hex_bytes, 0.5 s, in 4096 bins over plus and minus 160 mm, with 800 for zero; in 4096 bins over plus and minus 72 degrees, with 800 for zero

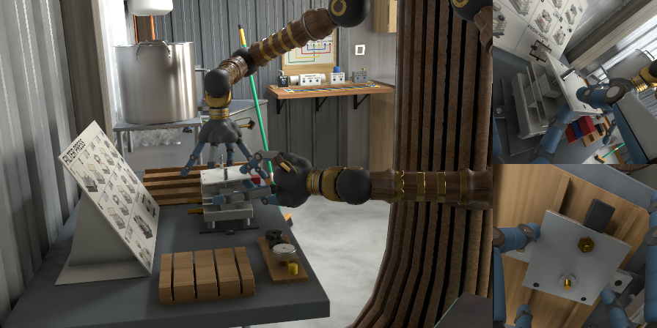R -92 433 1525, 0 100 0, -27 0 -96, 124, tips 0 -74 179, 130 0 170, -1 69 179, -127 0 172. L -13 352 1219, -82 6 57, -11 -99 -5, 11, tips 0 16 179, 145 0 158, -1 -14 177, -144 0 159. Base. Camera 484, -1 25 97, 100 4 0

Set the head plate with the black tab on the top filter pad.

8048046AF8008007F37108008008008008008008008008007EF8007ED800800800800800800E3B8008008008008008008147E28167F48007F6800800800
